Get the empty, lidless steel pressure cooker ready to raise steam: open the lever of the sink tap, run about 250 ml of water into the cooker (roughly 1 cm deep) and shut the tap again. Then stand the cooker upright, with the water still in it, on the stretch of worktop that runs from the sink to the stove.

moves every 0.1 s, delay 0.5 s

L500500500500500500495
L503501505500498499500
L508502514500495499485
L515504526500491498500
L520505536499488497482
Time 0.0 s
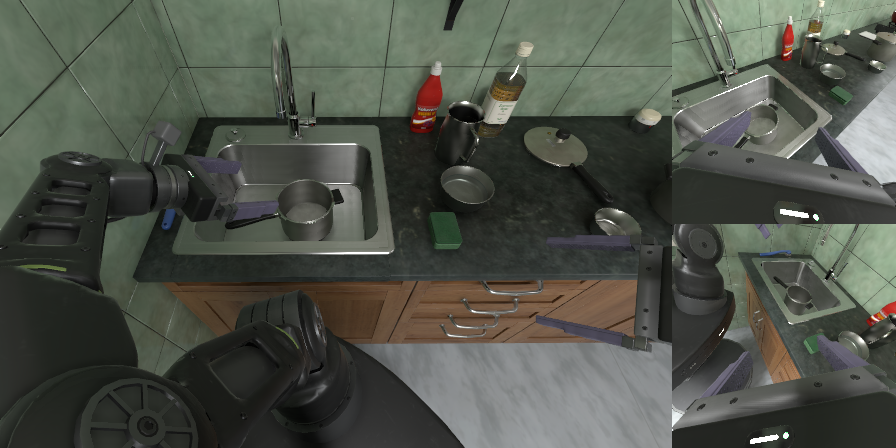C554 R579610303441566547526461588110e576541203 L461609351554561558567510427110e471546244

L523506542499485497500
L525506544500484497488
L526506545500484497500
L525507545500483497487
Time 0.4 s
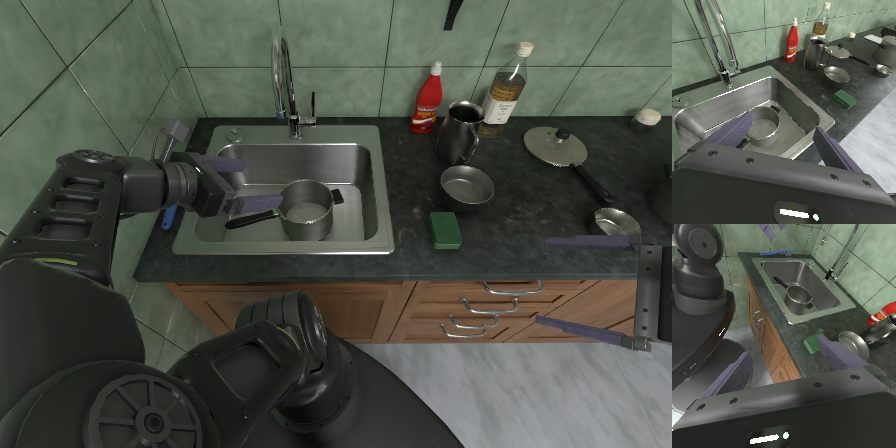C554 R579610303441566547526461588110e576541203 L463610355552561561571509430099e471546245

L525507545501483496500
L525506545501484496487
L525506545500484497500
L525506545500483497488
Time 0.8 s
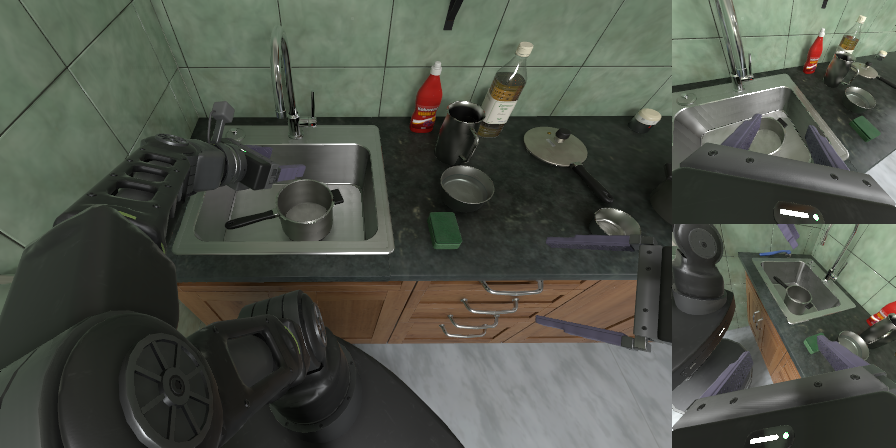C554 R579610303441566547526461588110e576541203 L474613374540560569585504447074e471543250

L523505545500483497500
L521504545499484497491e513498551
L516502545498485498500e500504553
L509502543495486499500
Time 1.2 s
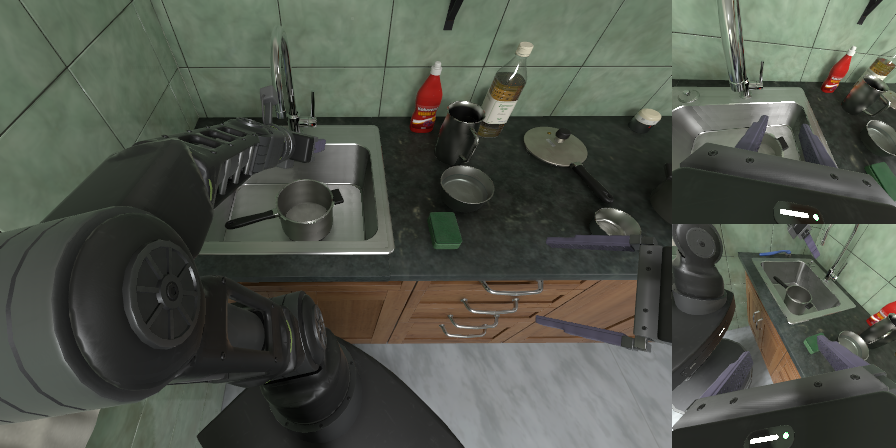C554 R579610303441566547526461588110e576541203 L486617397523559578596499473052e467538269

R499499499 L501500543493487499500
L494500543491489500500
L487500542488490501500
L481499542486490502500
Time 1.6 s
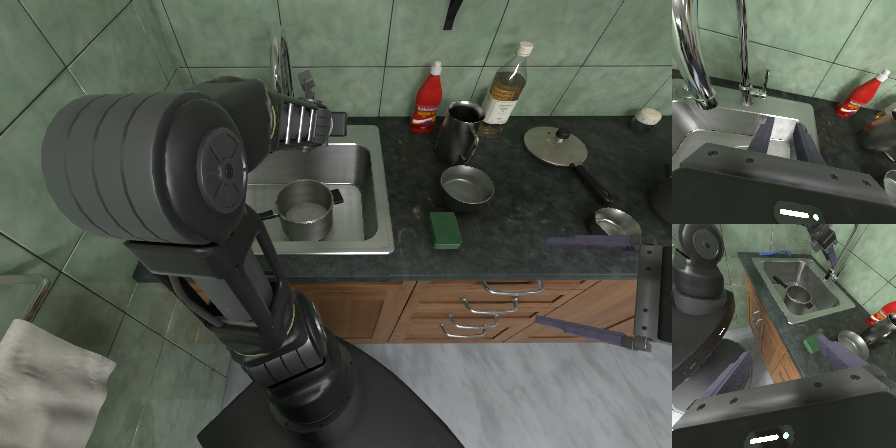C554 R579610303441566547526461588110e576541202 L494620415507560580600495494035e470536287

L480498540487491502500
L480498536488492502500
L483498527490493502500
L488498518493495501500
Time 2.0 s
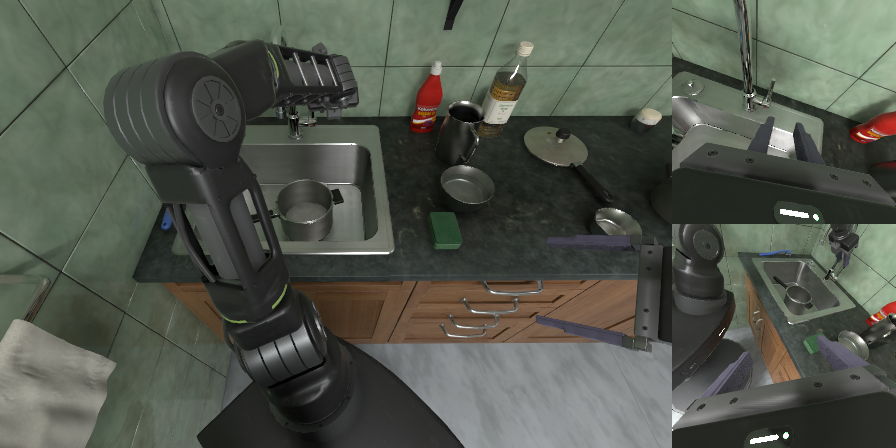C554 R579610303441566547526461588110e576541202 L494621434493570571599496514035e464543311

L492496510497497501500
L496497503
hold
hold
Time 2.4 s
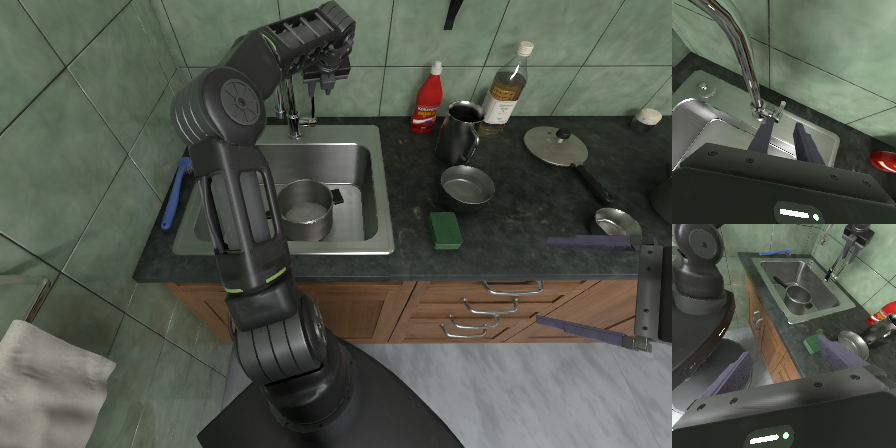C554 R579610303441566547526461588110e576541202 L485621451483583553596503527035e462559335

hold
hold
hold
L499497498
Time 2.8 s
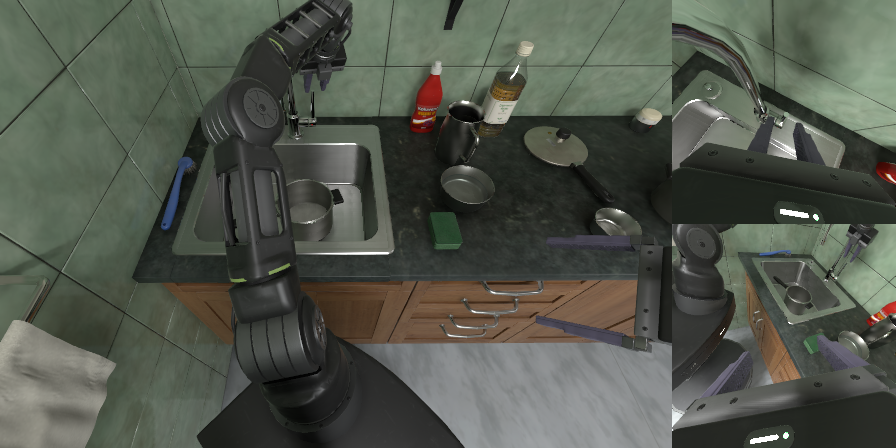C554 R579610303441566546526461588110e576541202 L483621455480585548595505530035e466567343

hold
L500498498
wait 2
L499505502
L497513506500500500497
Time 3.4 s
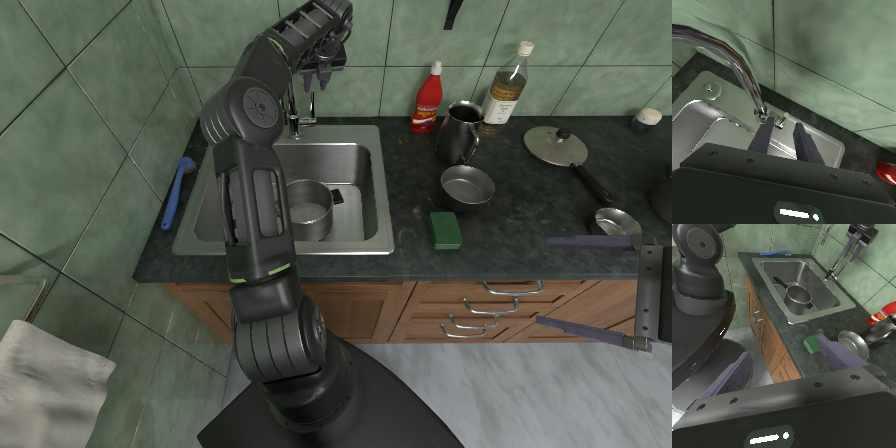C554 R579610303441566546526461588110e576541202 L483621455480585548595505530035e466567343

L496519510
L495522512
L495522512
L495521512
L497516509
